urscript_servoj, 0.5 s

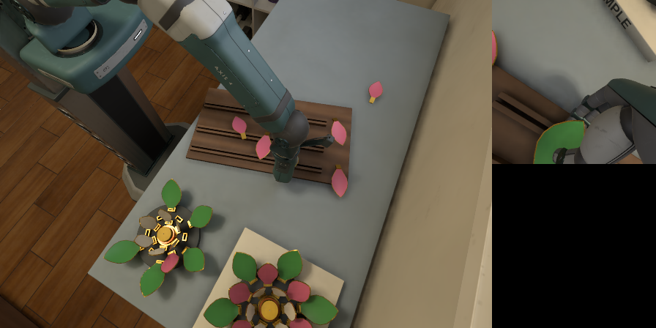R joints 1 62 75 43 82, 657 26 48, -7 60 -80, 10 -79 -60, 28, tips 15 25 124, 21 68 126, 4 68 125. Torso joints 686. Base. Camera 701 -266 710, -21 32 -92, 89 46 -4
servoj([0.0165, 1.0771, 1.3150, 0.7472, 1.4322])
rq_move(181)
set_thumb([0.015, 0.025, 0.124])
set_index([0.021, 0.068, 0.126])
set_middle([0.004, 0.068, 0.125])
set_torso([0.686])
set_base([0.000, 0.000, 0.0000])

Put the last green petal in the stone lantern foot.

servoj([0.0054, 1.0369, 1.3340, 0.7694, 1.4437])
rq_move(208)
set_thumb([0.015, 0.030, 0.124])
set_index([0.021, 0.063, 0.126])
set_middle([0.004, 0.063, 0.125])
